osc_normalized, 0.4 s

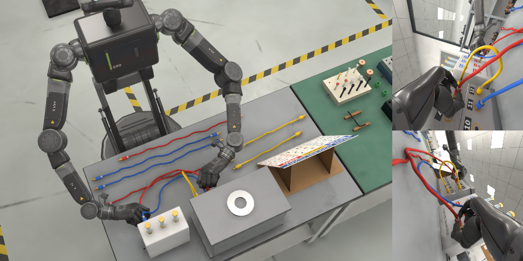R 649 -161 59, 66 45 -60, -4 82 58, 4, tips 18 33 106, 18 59 108, 7 45 63, -10 43 56, -22 42 51. L 648 102 131, 67 -44 -60, 3 82 -57, 4, tips 19 -33 107, 18 -58 108, 6 -45 63, -10 -43 55, -22 -42 51. Base. Camera 1213 -183 1745, -45 19 -87, 41 91 -1

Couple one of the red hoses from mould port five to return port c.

[0.055, 0.002, 0.009, 0.000, 0.000, 0.000, 1.00, 0.007, 0.043, -0.024, 0.013, -0.033, -0.024, 0.000, 0.000, 0.000, 0.000, 0.000, 0.000, 0.000, 0.000, 0.000, 0.055, -0.002, 0.009, 0.003, -0.007, -0.007, 1.00, 0.000, 0.000, 0.000, 0.000, 0.000, 0.000, 0.000, 0.000, 0.000, 0.000, 0.000, 0.000, 0.000, 0.000, 0.000, 0.000, 0.000, 0.000]
